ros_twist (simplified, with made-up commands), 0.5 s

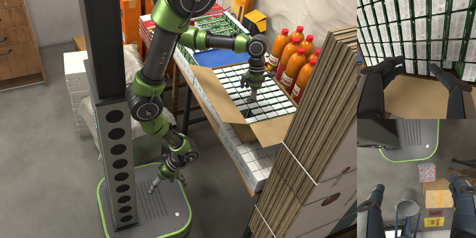R 56 -222 700, 0 0 -100, 100 0 0, 126, tips 0 -75 146, 12 74 147, -12 74 147. L 443 -70 1012, 8 32 -94, -14 -94 -33, 49, tips 0 34 146, 12 -32 147, -12 -32 146. Base. Camera -231 -987 1976, 26 64 -72, 94 -33 5

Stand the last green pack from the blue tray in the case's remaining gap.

right_twist: {linear: {x: 0.000, y: 0.002, z: 0.000}, angular: {x: 0.00, y: 0.00, z: 0.00}}
right_gripper: {position: 0.126}
right_thumb: {thumb_x: 0.000, thumb_y: 0.000, thumb_z: 0.000}
right_index: {index_x: 0.000, index_y: 0.000, index_z: 0.000}
right_middle: {middle_x: 0.000, middle_y: 0.000, middle_z: 0.000}
left_twist: {linear: {x: 0.136, y: 0.268, z: 0.000}, angular: {x: 0.08, y: -0.06, z: -0.89}}
left_gripper: {position: 0.048}
left_thumb: {thumb_x: 0.000, thumb_y: 0.000, thumb_z: 0.000}
left_index: {index_x: 0.000, index_y: 0.000, index_z: 0.000}
left_middle: {middle_x: 0.000, middle_y: 0.000, middle_z: 0.000}
cmd_vel: {linear: {x: 0.000, y: 0.000}, angular: {z: 0.000}}
